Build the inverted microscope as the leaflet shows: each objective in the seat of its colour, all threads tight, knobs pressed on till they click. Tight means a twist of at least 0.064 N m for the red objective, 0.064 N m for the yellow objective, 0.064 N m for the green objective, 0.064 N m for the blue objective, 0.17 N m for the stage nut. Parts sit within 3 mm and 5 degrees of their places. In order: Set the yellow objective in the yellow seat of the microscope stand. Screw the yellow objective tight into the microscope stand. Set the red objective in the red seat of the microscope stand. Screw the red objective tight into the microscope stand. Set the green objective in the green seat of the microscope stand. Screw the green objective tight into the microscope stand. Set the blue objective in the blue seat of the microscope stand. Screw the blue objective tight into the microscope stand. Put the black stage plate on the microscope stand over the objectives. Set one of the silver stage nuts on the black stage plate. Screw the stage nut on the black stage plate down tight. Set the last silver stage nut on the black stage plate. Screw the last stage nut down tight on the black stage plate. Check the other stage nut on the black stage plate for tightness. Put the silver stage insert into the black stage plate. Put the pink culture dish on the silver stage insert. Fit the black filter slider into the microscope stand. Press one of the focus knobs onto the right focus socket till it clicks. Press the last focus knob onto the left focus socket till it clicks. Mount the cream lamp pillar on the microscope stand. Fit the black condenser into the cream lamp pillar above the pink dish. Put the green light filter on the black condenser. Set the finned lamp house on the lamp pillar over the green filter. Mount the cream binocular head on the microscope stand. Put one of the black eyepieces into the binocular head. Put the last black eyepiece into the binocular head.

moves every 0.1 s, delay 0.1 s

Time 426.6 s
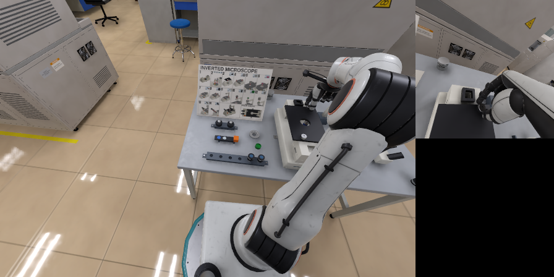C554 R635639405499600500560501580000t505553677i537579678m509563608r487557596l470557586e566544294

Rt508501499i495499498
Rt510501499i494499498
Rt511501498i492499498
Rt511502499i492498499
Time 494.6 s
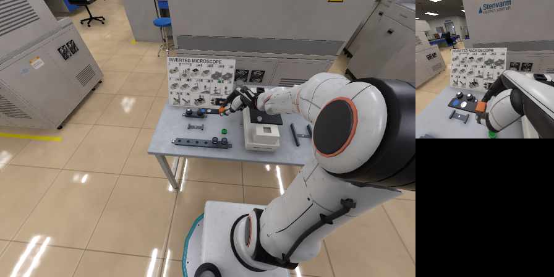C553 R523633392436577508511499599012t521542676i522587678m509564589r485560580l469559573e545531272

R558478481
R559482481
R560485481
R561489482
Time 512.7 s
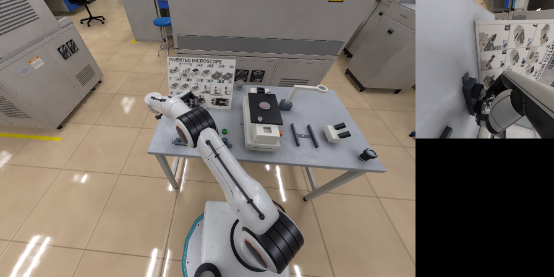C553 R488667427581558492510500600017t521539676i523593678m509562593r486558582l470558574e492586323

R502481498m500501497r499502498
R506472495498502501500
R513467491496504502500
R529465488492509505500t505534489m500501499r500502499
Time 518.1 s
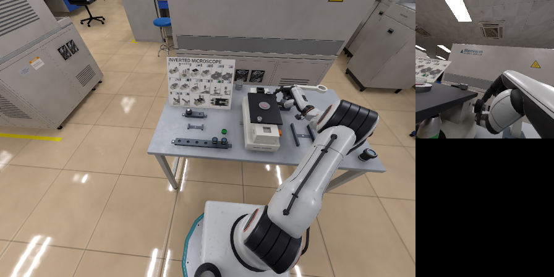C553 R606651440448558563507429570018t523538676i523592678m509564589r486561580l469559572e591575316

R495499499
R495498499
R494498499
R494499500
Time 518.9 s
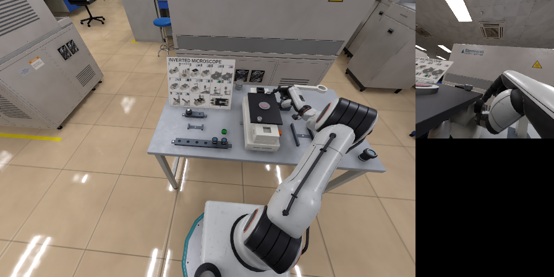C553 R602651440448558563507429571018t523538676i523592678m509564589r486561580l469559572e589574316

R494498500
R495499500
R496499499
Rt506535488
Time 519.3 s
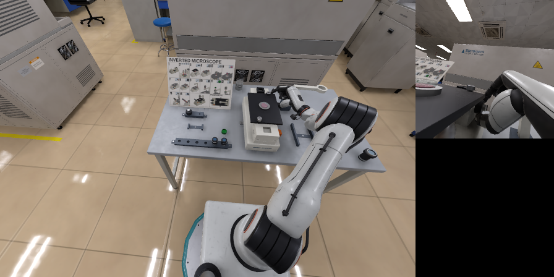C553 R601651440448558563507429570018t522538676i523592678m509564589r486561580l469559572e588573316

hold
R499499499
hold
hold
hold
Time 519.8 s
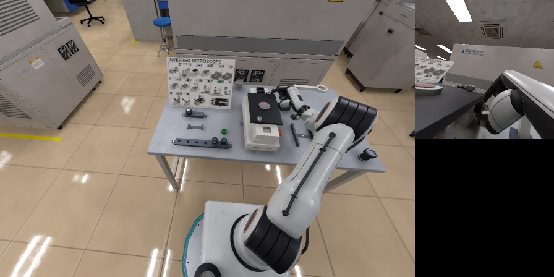C553 R601651440448558563507429570018t522539676i523593678m509564589r486561580l469559572e588573316

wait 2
R495498500
R491498500
R487498501
R485499501
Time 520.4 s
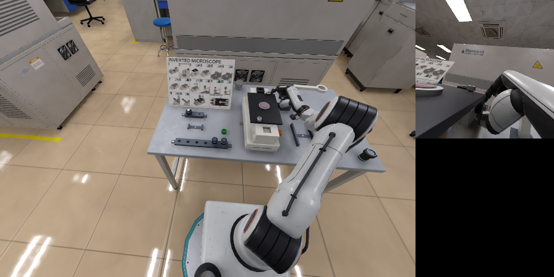C553 R600651440449558563508429570018t520539676i522593678m509564589r486561580l469559572e587572316

R484499501t505533489i505468488
R484499501
R485499502
R488499502
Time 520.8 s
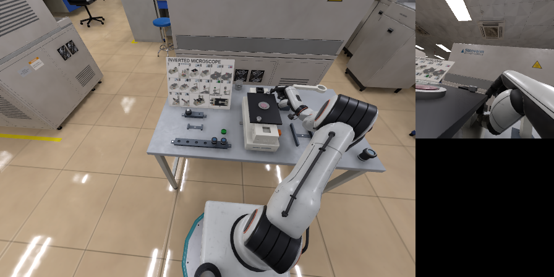C553 R593648447448558563507430571018t516539676i522593678m509564589r486561580l469559572e583568323

R495499501
R503500500
R502499500
R499499500
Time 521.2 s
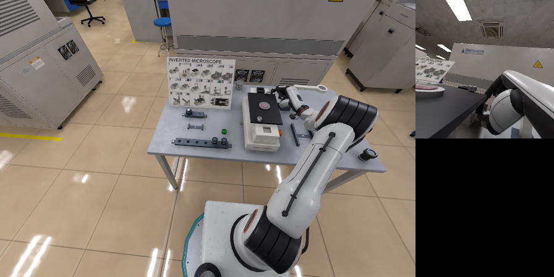C553 R599651440448558563507430571018t519539676i524593678m509564589r486561580l469559572e587572316

Rt505534489i503468488
hold
R500499499500500500500 B500500500
hold
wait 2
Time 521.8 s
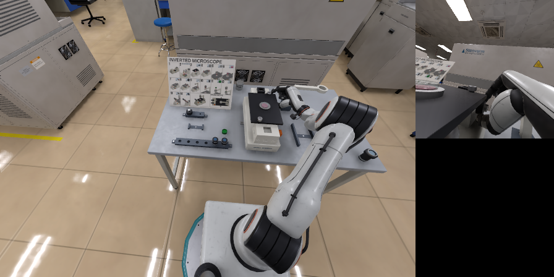C553 R600651440448558562507430571018t518539676i522593678m509564589r486561580l469559572e588572316

R500499499500500500500
Rt504534489
R500499499
hold
Rt504532490i505469489
Rt502516496i502485496
Rt500499500i499500500r501500500l499500500
Ri500501500
Rt500499500i500501500
Rt500499500i500501500
Rt500497500i500502500r499500500l501500500
Rt501494500i500506500m500498507r499498505l502497503
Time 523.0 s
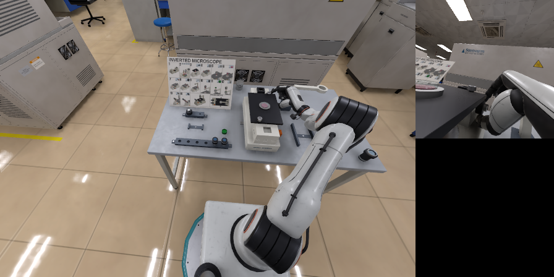C553 R600651440448558563507430571023t518535676i522596678m509564589r487561580l468559572e588572316

Rt502496500m500499508l501499504
Rt503498500i500503500m500500508r500496506l501498508
Rm500500508r500498507l501499505
R502496496m500499507r500499506l500499503
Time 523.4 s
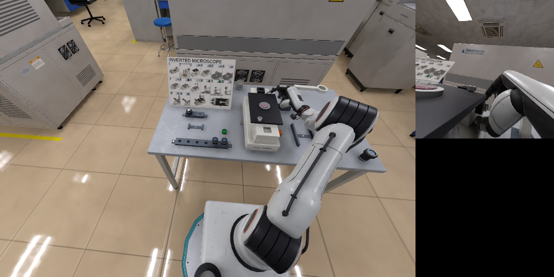C553 R600651440448558563507430571029t520531676i522601678m509563598r486557586l469556579e588572316

R507491491501500500500m500499505r500501505l500500502
R513484485m500500503r500500503l500500502
R517478479t500499501i499501500r500500503l501500502
R519471473499499500500t500496501i499504500l501500502
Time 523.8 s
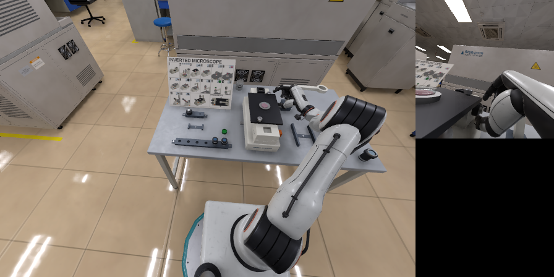C553 R605646434448558563508429570029t521531676i522602678m509562605r486557593l469556582e589568312

R521461469498498500500i500503500l501500502
R513457471497497500500i500502500l500500502
R502459475496497500500
R485465484495496501500
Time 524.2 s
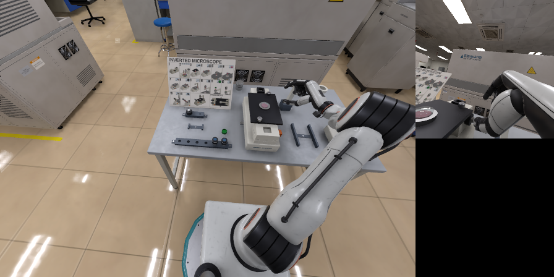C553 R611631423447559561506431572034t521528677i521605678m509562605r486557594l470556584e588560304

R470469492494495501500
R456475503492494500500
R445478512490493500500
R440482518489492500500
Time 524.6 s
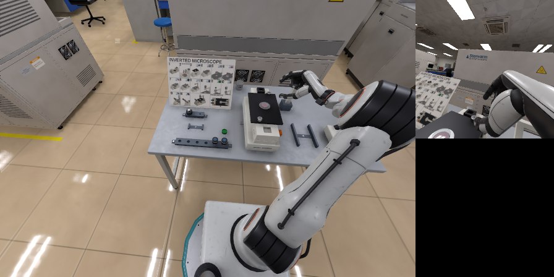C553 R596620421443565550502439579034t521528677i521605678m509562605r486557594l469556584e579550298

R439487521490492499500
R438492522490492499500
R437497521489492499500
R437503518489493498500
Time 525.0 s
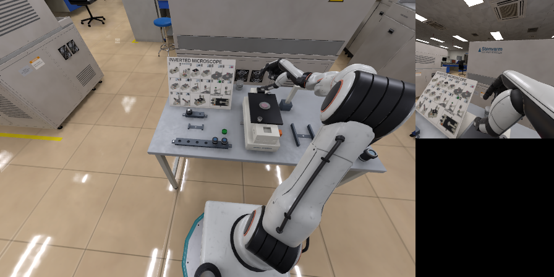C553 R566616431438573528489456589034t521528677i521605678m509562605r486557594l469556584e567546302

R437509514489493498500
R437515510490493498500
R439521506490493497500
R439526501490493497500
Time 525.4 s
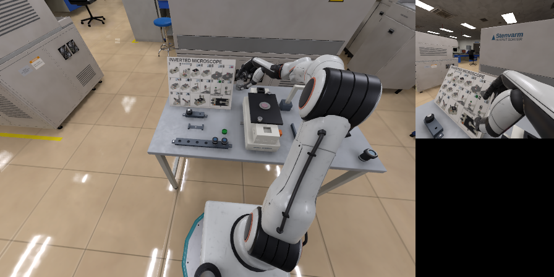C553 R539623435439578508478472593034t521528677i521605678m509562605r486557594l469556584e559549309

R441528498490493497500
R442531496490493497500
R443533495491493497500
R443534495492494497500
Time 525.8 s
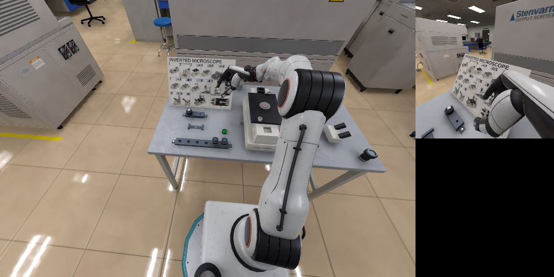C553 R514637433442581489466489593034t521528677i521605678m509562605r486557594l469556584e551553316

R445533495493495497500
R444533497494496498500
R446532499496497498500
R453527500498498499500
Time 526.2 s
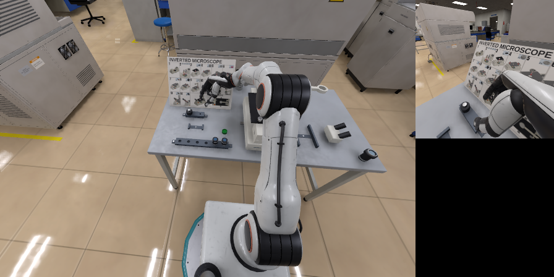C553 R490651431447582477459500591034t521528677i521605678m509562605r486557594l469556584e542560323

R463521500
R477515500
R488509499
R494505499
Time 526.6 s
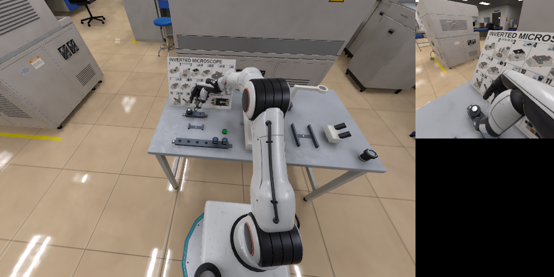C553 R478659431448581475458501591034t521528677i521605678m509562605r486557594l469556584e537564326

R498503499
R500502499500500500500
hold
R501498499
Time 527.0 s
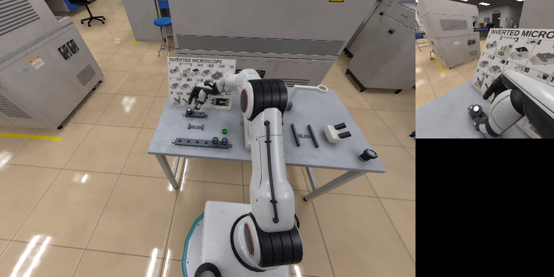C553 R477660431448582476458501591034t521528677i521605678m509562605r486557594l469556584e536564327

hold
hold
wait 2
R500500499
R498503498
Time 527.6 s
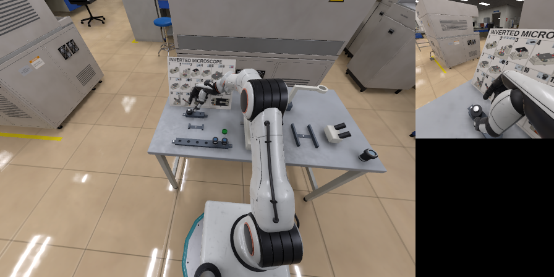C553 R478660431447582476459500591034t521528677i521605678m509562605r486557594l469556584e536564327

R495508496
R492512495
R491514495
R492511496
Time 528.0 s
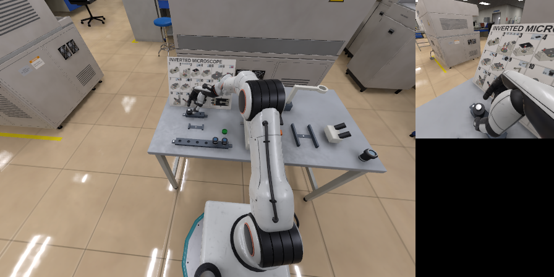C553 R474665430447582476458500591034t521528677i521605678m509562605r486557594l469556584e535566327

R494508496
R498504497500501499500
hold
hold
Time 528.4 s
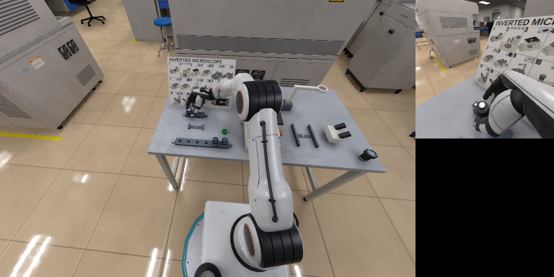C553 R473668429448582476459501591034t521528677i521605678m509562605r486557594l469556584e534566327

Rt501505500i500497500
Rt501507500i500495500
Rt500507500i500495500
Rt500506500i500495500
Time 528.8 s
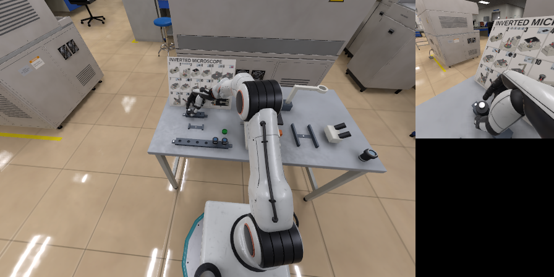C553 R473668429448582476459501591026t522534677i522601678m509562605r486557594l469556584e534566327

Rt500505500i500494500
Rt500505500i500494500
Rt500500499i500494500
Rt500503499i500498499
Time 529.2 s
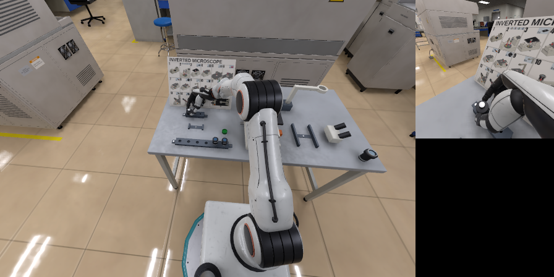C553 R473668429448582476459501591020t522537677i522596679m509562605r486557594l469556584e534566327

Rt501515496i501487496m500500498r500500498l501500498
Rt502529492i503475492m500500495r500500496l501501496
Rt503536488i505467488r500500496
Rm500500495r500500496l501501496
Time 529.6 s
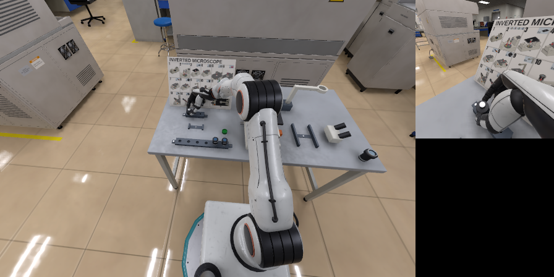C553 R473668429448582476459501591017t522539676i521594678m509562601r486557591l470557581e534566327

Rm500500496r500500496l501501497
Rm500500496r500500496l500501497
Rm500500496r500501496l500500497
R501497500m500500496r499501496l500501497
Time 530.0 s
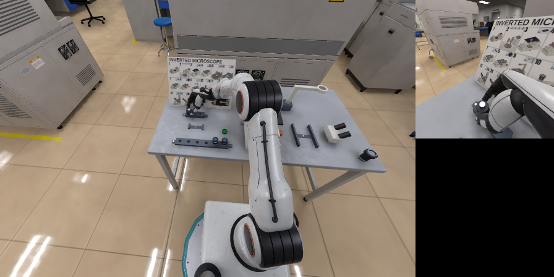C553 R473668429448582476459501591017t522540676i522594678m509562596r486557586l470558577e534566327

R500490500m500500496r499501496l500501497
R501480500501500500500m500500496r499501496l500501497
R505466503502501499500
R511455507504502498500m500502498r500502498l500501498
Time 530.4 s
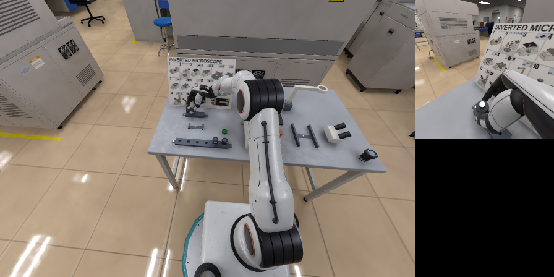C553 R473663429448582477459500591017t522540676i522594678m509562591r486558581l469559573e534564326

R519449514507505495500
R525448520511509491500
R529449525515513487500m500500499r500502499
R531453527516515483500
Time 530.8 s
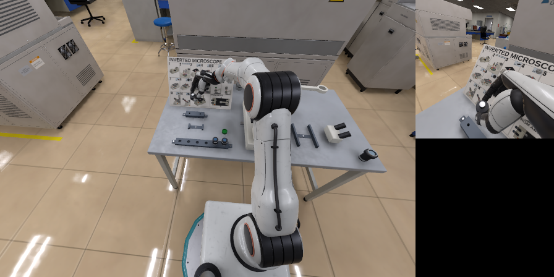C553 R482642437455589493469492595018t522540676i522594678m509564589r486560580l469560572e535555318

R529462524515514482500
R525470520514513484500
R519479514511511487500
R515485511509508488500
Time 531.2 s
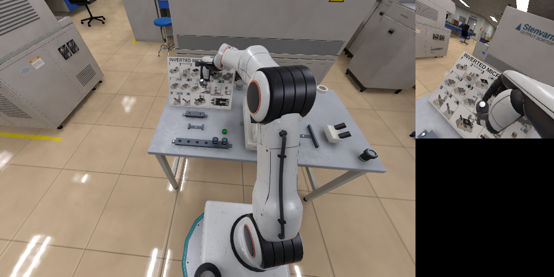C553 R495628449477596518485478596018t522540676i522594678m509564589r486561579l469560572e534547309

R513489508507507489500
R512492506506506491500
R512493505505506491500
R512495504504506491500
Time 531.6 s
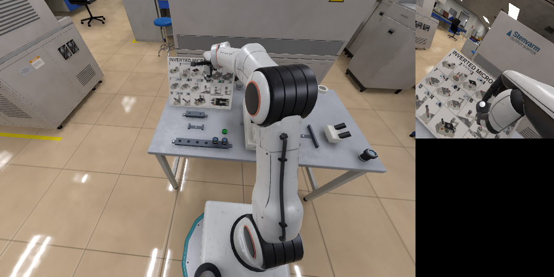C553 R502623453493595529492471595018t522540676i522594678m509564589r486561579l469560572e533545306

R512495503505506491500
R512497503505506491500
R514499502504507490500
R516501502504507489500
